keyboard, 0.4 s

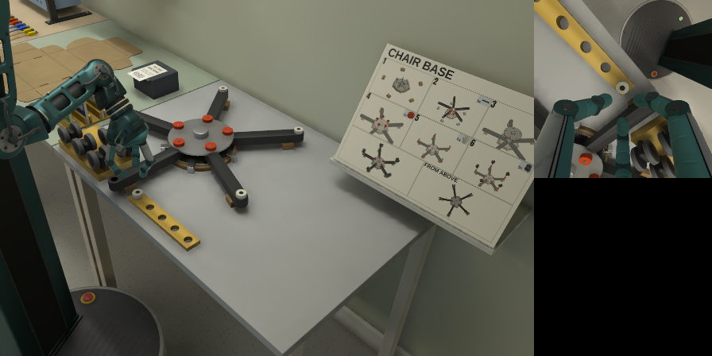R -303 759 995, 0 100 0, -89 0 46, 36, tips 0 -26 153, 23 13 153, -23 13 153. Base. Camera 1640, 2 61 79, 100 -4 0

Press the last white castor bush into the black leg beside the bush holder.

> d1 f29 s4 e1 x1
